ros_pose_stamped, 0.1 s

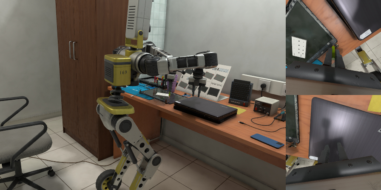R 458 -143 856, 4 4 -100, 62 -79 0, 26. L 363 28 858, -1 2 -100, -68 -73 -1, 10. Base. Camera -671 -1324 1320, 49 82 -29, 86 -50 4
right_pose: {position: {x: 0.4584, y: -0.1427, z: 0.8565}, orientation: {x: -0.945, y: -0.326, z: -0.026, w: 0.011}}
right_gripper: {position: 0.0262}
left_pose: {position: {x: 0.3634, y: 0.0278, z: 0.8585}, orientation: {x: -0.931, y: 0.365, z: 0.007, w: 0.008}}
left_gripper: {position: 0.0102}
base: {forward: 0.0000, left: 0.0000, turn_left: 0.000}

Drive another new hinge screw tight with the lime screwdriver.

right_pose: {position: {x: 0.4586, y: -0.1428, z: 0.8562}, orientation: {x: -0.945, y: -0.326, z: -0.026, w: 0.011}}
left_pose: {position: {x: 0.3635, y: 0.0278, z: 0.8555}, orientation: {x: -0.812, y: 0.583, z: 0.009, w: 0.009}}
left_gripper: {position: 0.0002}
base: {forward: -0.0001, left: 0.0000, turn_left: 0.000}
